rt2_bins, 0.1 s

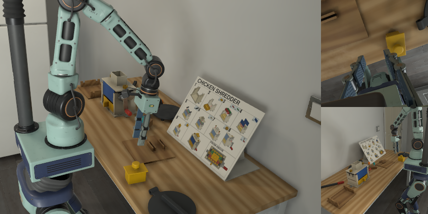R 282 -91 147, -14 4 -99, -14 -99 -2, 46. Base. Camera -274 -1111 827, 48 76 -43, 86 -50 7

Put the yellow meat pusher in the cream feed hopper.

0 119 116 124 128 129 127 170 128 128 128
